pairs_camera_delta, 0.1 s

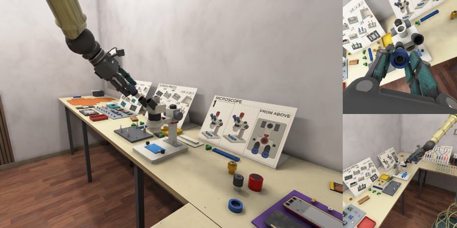R -173 -109 730, 52 56 64, 9 71 -70, 36. Base. Camera 393, 2 -97 -25

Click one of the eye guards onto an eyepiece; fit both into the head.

position x=+1 y=+1 z=+2 rotation rx=-0.3 ry=+0.2 rz=+0.0 grip=-12 | base forward=+0 left=+0 turn_left=+0.0
